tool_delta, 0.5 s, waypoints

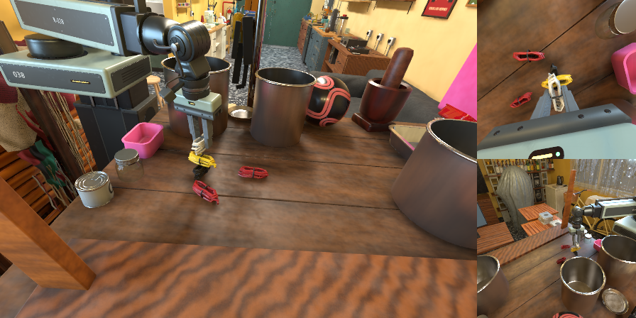R -77 336 545, 6 99 13, -91 1 42, 26. Camera 447, 4 58 81, 100 -7 0

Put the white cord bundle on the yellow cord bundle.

R502502503500500500490
